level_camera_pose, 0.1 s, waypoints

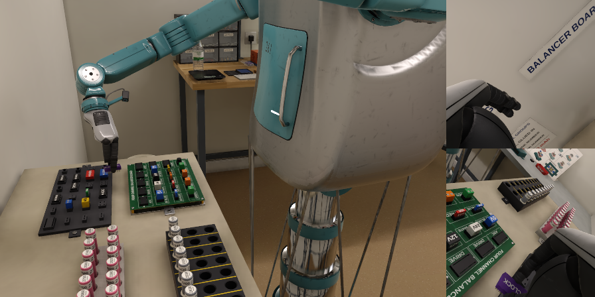R -277 398 831, 0 100 0, 42 0 -91, 6, tips 15 31 124, 15 61 125, 6 45 64. L -291 -30 637, 0 100 0, 97 0 25, 96, tips 15 12 123, 21 -106 124, 4 -106 125. Base. Camera 476, 0 39 92, 100 0 0
R431599458500600500542500409006t500500500i500500500m500500500 L427493409500600500597500525096t500500500i500500500m500500500 B500500500

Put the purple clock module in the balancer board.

R446601481501600501600499492000t501511497i502489497m500500501 L427492409500600500597500525096
